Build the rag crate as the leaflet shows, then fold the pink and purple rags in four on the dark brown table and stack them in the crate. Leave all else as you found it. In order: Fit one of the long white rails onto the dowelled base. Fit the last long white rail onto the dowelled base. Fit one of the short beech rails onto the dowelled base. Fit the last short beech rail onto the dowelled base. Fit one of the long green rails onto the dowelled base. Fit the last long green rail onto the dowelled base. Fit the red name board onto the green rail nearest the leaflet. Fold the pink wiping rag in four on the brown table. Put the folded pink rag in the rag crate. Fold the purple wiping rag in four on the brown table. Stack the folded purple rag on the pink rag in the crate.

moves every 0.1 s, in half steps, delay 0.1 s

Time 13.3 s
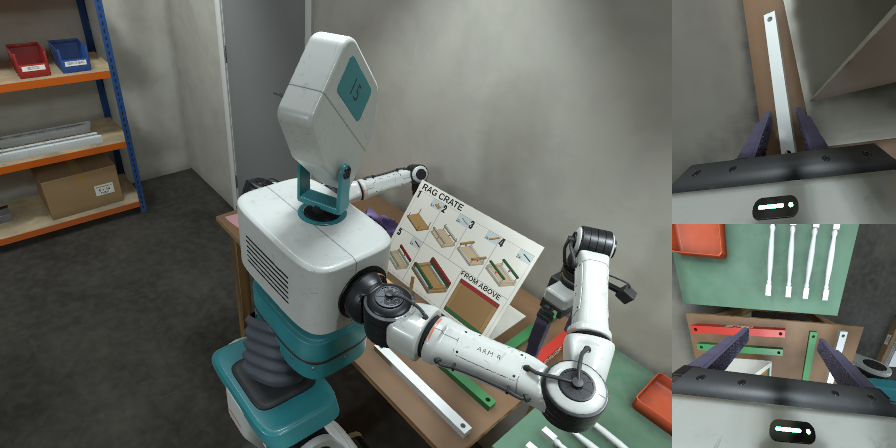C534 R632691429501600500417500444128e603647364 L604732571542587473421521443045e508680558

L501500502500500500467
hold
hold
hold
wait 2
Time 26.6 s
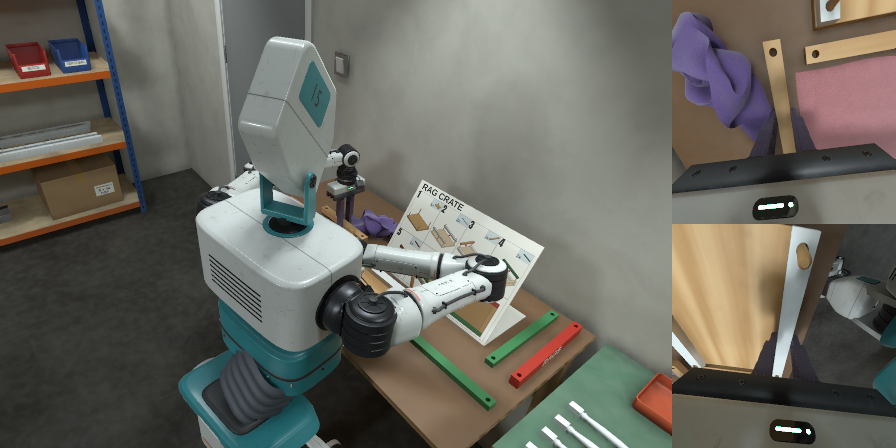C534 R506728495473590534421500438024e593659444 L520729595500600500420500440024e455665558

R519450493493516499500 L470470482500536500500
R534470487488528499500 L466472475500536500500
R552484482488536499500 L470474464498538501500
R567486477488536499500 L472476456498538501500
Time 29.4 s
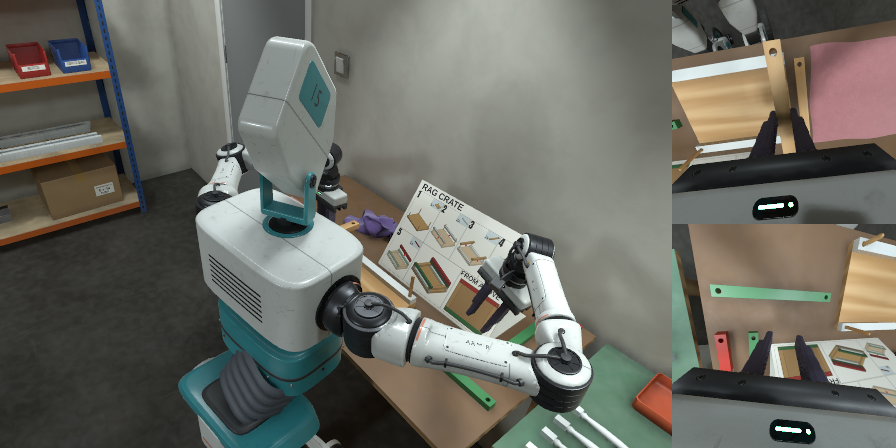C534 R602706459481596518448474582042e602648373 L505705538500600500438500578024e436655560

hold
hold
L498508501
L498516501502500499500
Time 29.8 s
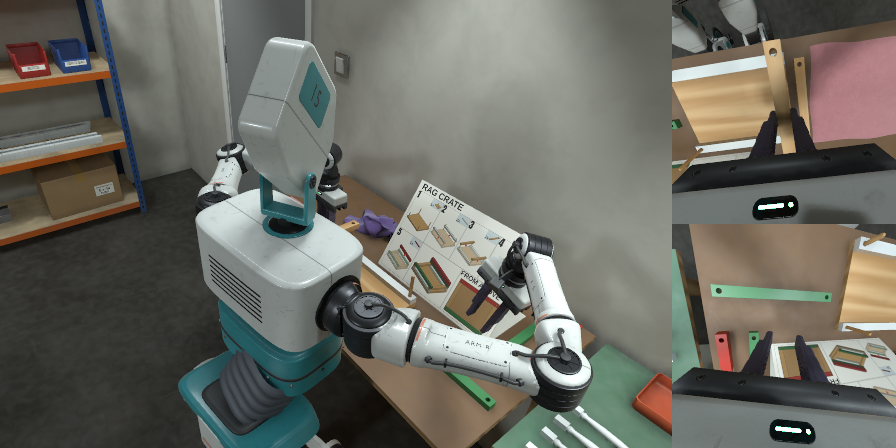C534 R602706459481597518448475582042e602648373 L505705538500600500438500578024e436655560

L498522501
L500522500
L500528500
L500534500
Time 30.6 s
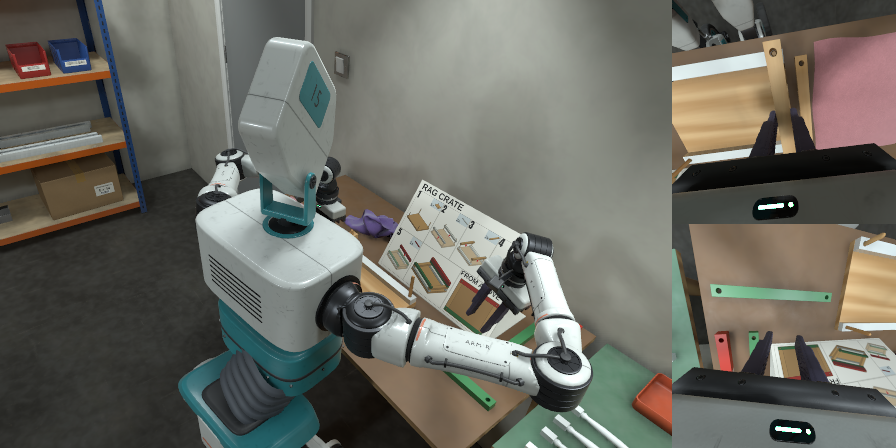C534 R602706459481597518448475582042e602648373 L505716538500600500438500578024e434660560

L500546500
L500530500
L500514500
hold
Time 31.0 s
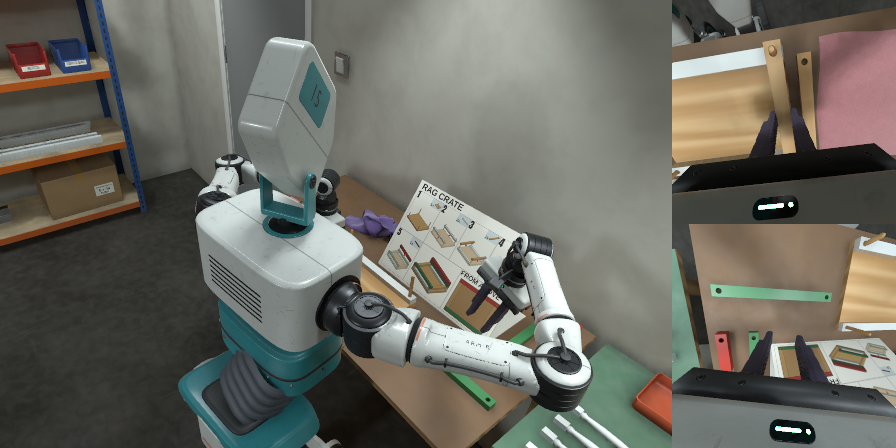C534 R602706459481597518448475582042e602648373 L505725538500600501438500578024e433664559

L500502500
hold
R504502500502500499504 L500502500499500498518
R537512501506500490500
R572522501512500480500 L500498500500500500500
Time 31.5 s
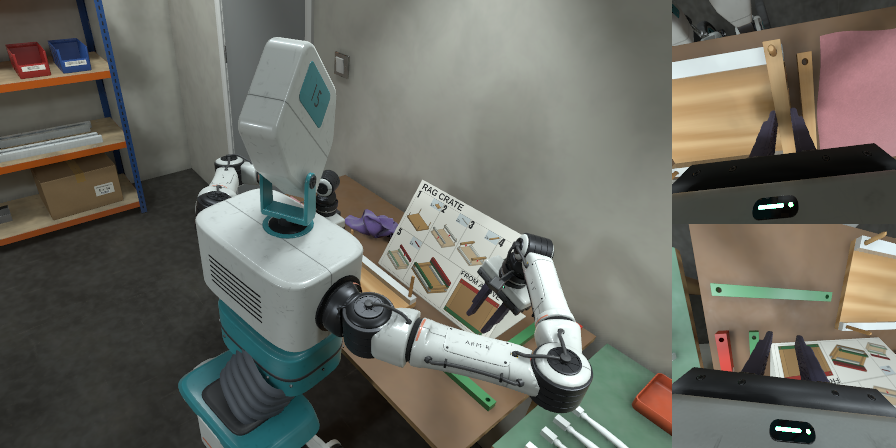C534 R603706459482597519448475581042e602648373 L505725538500600500438500578025e433664559

R598530501516502474500 L500476500
R610532504517502468500 L500454504
R610536512518500466500 L491464530
R602538526521500467500 L481488555
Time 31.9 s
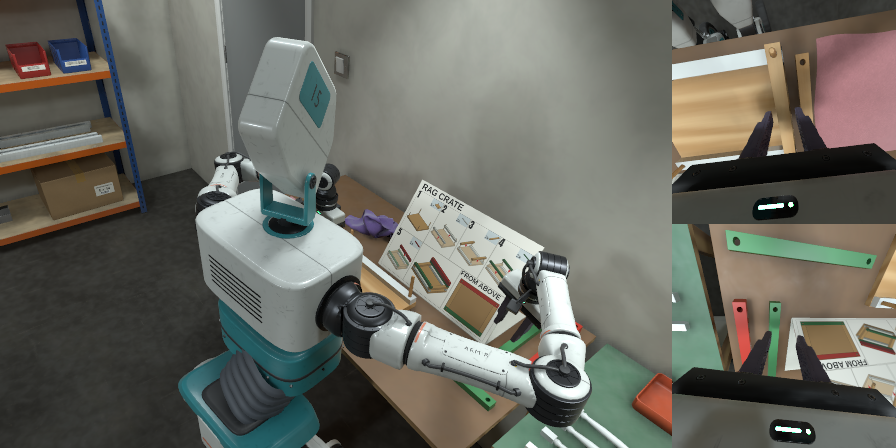C534 R621712459499596528444476580046e600651368 L505721539500600500438500578042e433662559

R580540542520502469500 L479510559
R555536550517502471503 L483520549500500500503
R526522536 L491516530
R506508515503500494500
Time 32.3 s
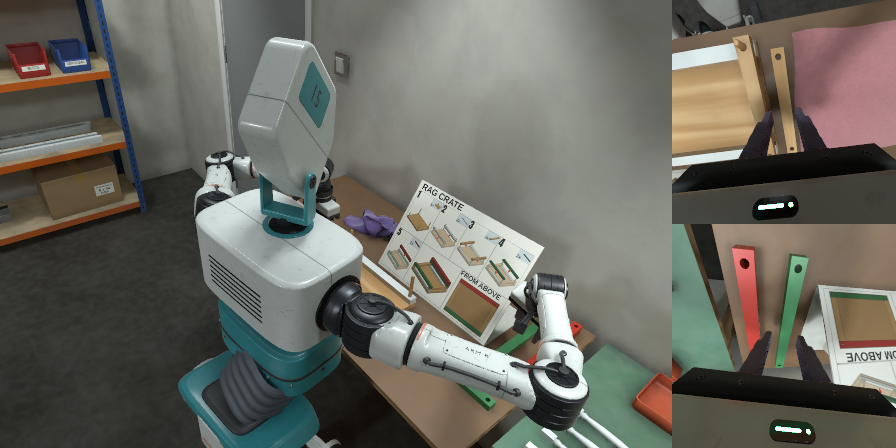C534 R639720467520589540440479577046e600654369 L501721550500600500438500578042e427661559

hold
R499500498502500499496 L499498498500500500495
hold
L500500500
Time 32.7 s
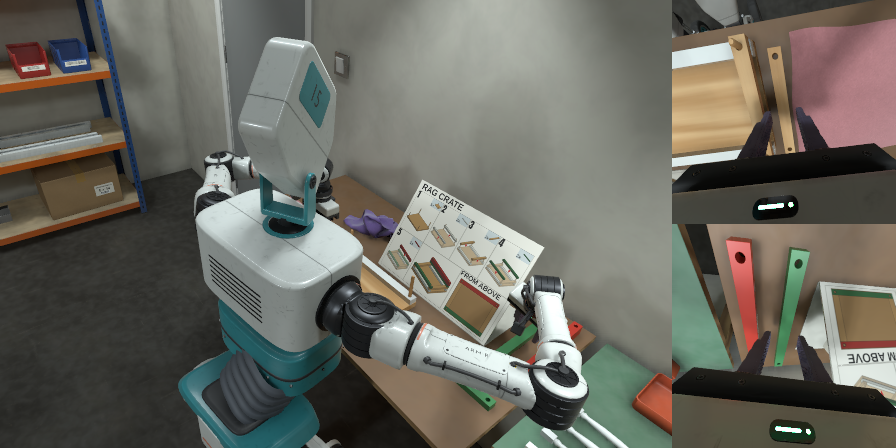C534 R640721468523588542439479577049e600654370 L501722551500600500438500578045e426662558

R501500502500500500506 L500500500500500500506
hold
hold
R506522511 L500528500
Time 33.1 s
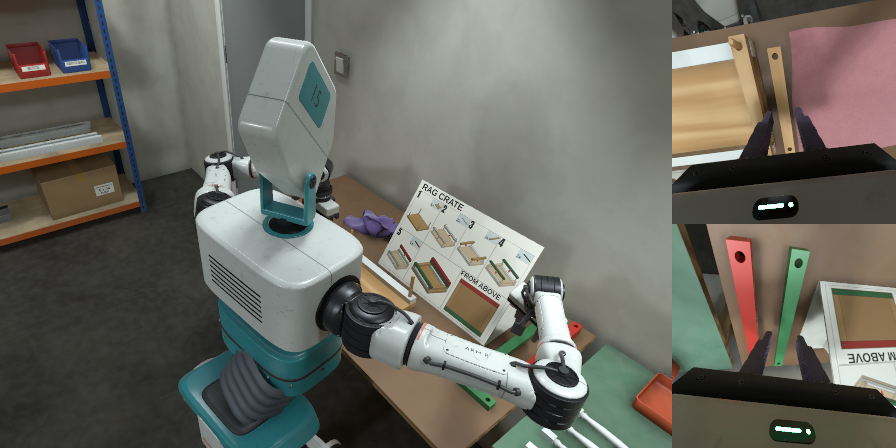C534 R640721468523588542439479576045e600654370 L501722551500600500438500578041e426662558

R511546521 L500554500e501514497
R513554525 L500560500e501514497
R511544521 L500548500e501512497
R506526512 L500528500
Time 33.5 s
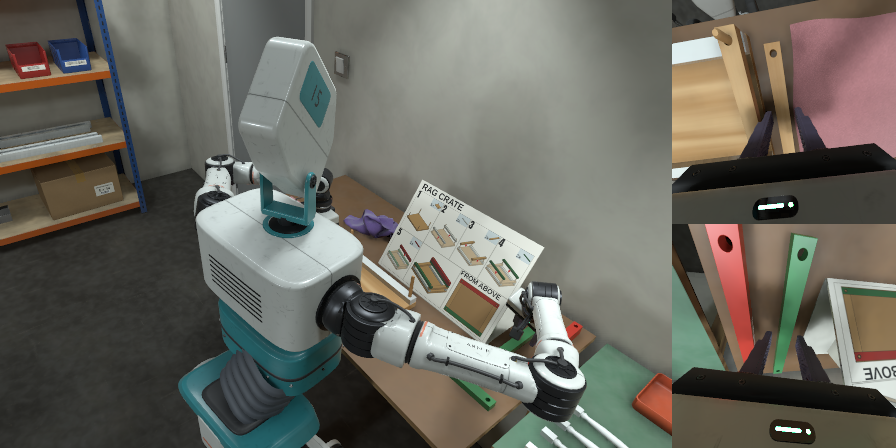C534 R642730473522588542439479576045e602656374 L501732551500600500438500578041e426664558

L500510500
hold
R500500500500500500467 L500500500500500500471
hold
hold
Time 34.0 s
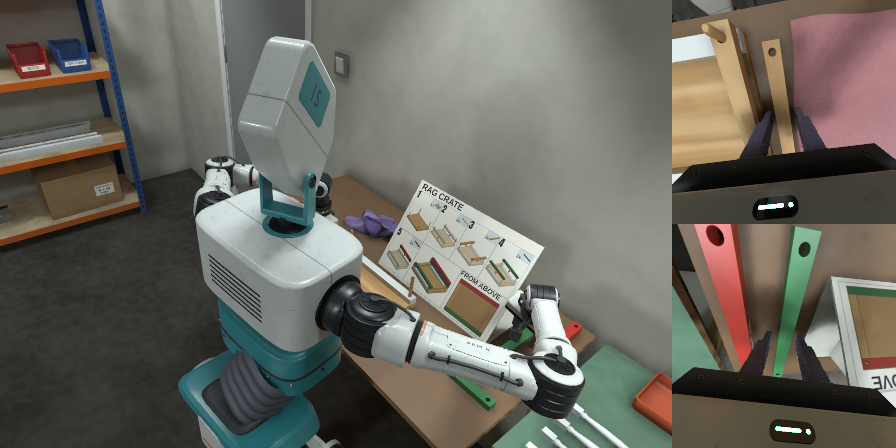C534 R643732474523588542439479577045e603657376 L501734551500600500438500578041e426665558

hold
hold
hold
hold
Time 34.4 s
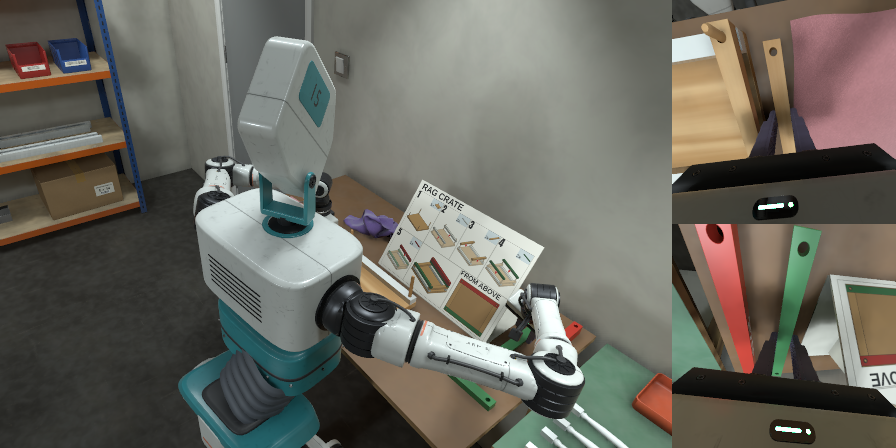C534 R643731474523588542439479576024e603657376 L501734551500600500438500578024e426665558

hold
hold
hold
L503498501
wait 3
R499482498 L500472500
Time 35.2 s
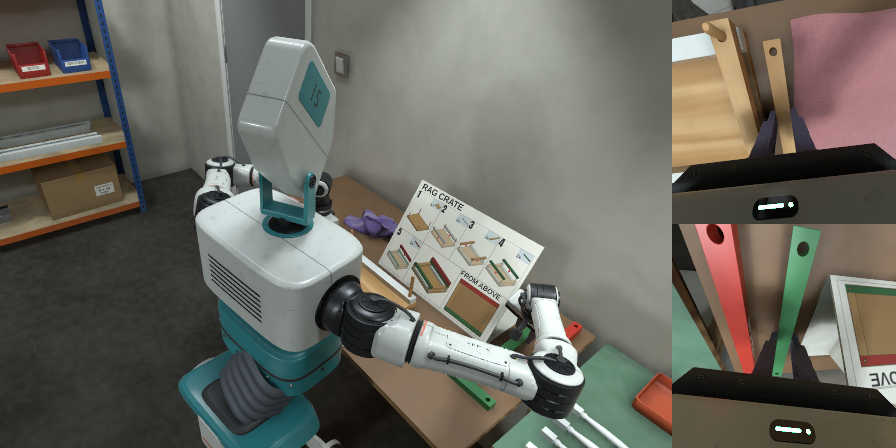C534 R643731474523588542439479576024e603657376 L501734551500600500438500578024e426665558

R494456492496498502500 L499440503
R474442471491492505500 L497412504
R450450447484488508500 L497400499
R438460433482486509500 L506398486
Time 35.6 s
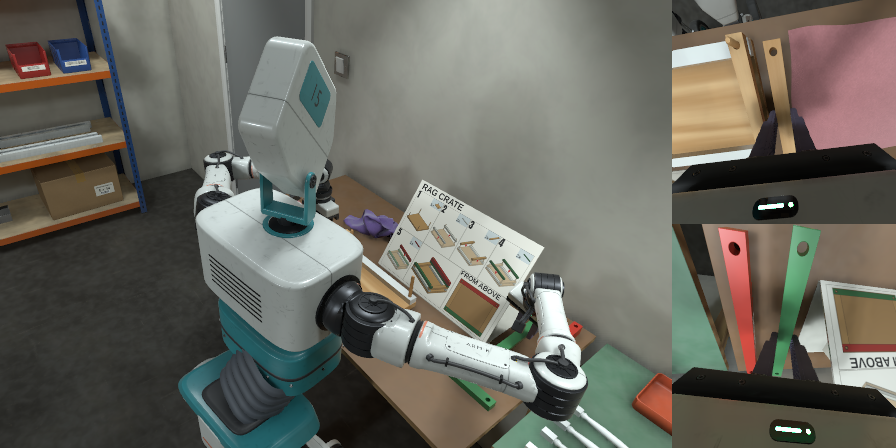C534 R639723469519590538437482575024e602655374 L501720552501600500438500578024e426661558

R434464429484486508500 L517404468
R430466426484488508500 L534422448e559464510
R430466426482488509500e487494475 L548442432e572454508
R433466427481486507500e476490463 L558464420e582460502
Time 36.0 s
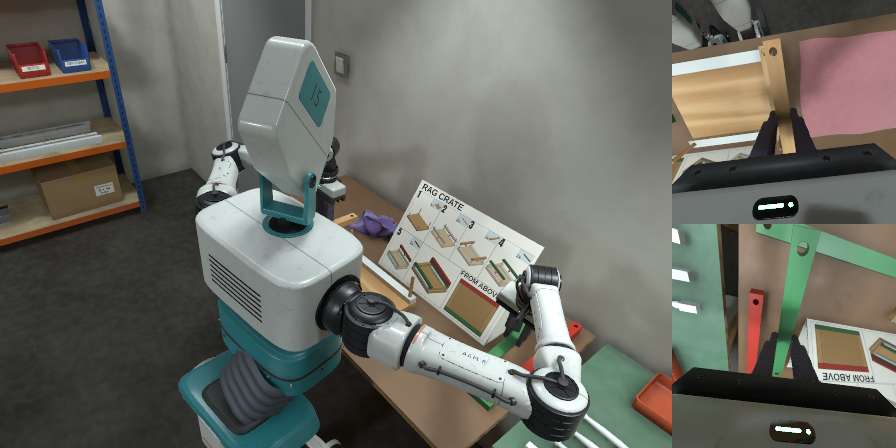C534 R626716456512595530431486571024e597652363 L504702545500600500438500578024e433654560

R432468425483486507500 L561482414e589466497
R425468431483486507500 L562496411e588464490
R419472441480484506500 L563504413e589476485
R414480466478484505500 L564508415e593488479
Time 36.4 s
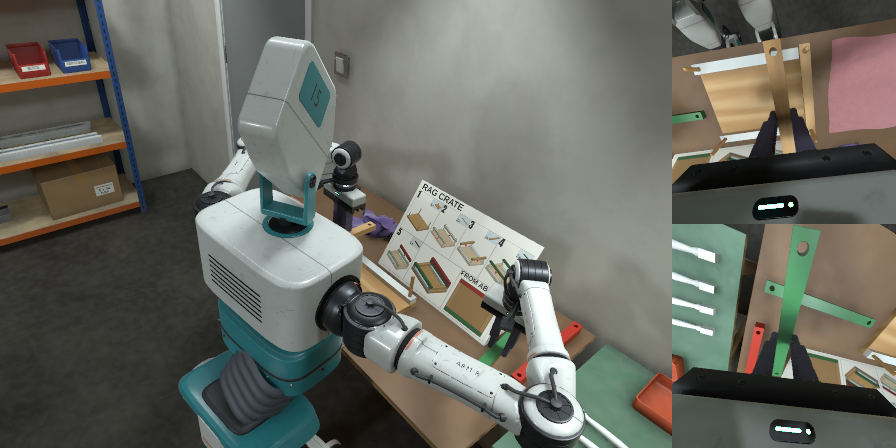C534 R609708439505598517424492564024e592651355 L519698524499600501438499578024e452645560

R409488493478482505500 L564510415
R417496518480484506500e536484560 L564512415
R434502530484488504500e538478568 L563512413
R462502522492492502500e523488549 L563512413
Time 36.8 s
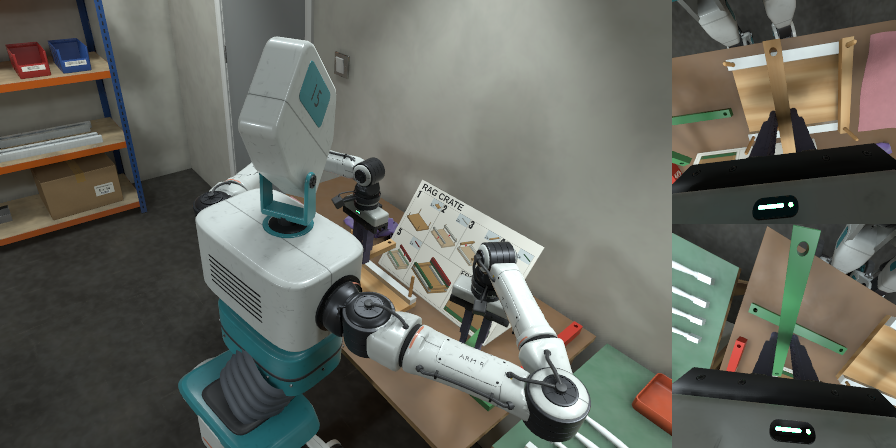C534 R591706439501600502417499555024e596649361 L533700506500600500438500578024e473643553

L562512416
R498500501501500502500 L555516424
L545522438
L525516466
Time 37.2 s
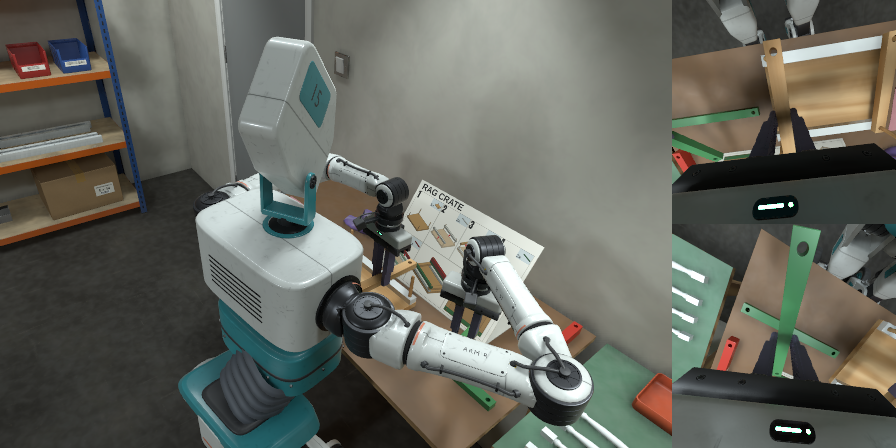C534 R588706441500600500415500553024e599648367 L545703488500600500438499578024e491644542

hold
hold
hold
L498508501
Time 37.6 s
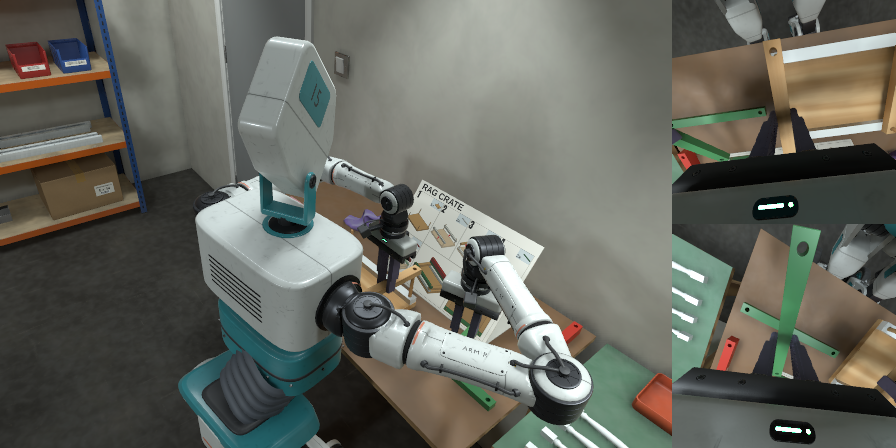C534 R588706441500600500416500553024e599648367 L547705486500600500438500578024e495645539

L498516501501500502500
L498520501
L499522498
L500530500
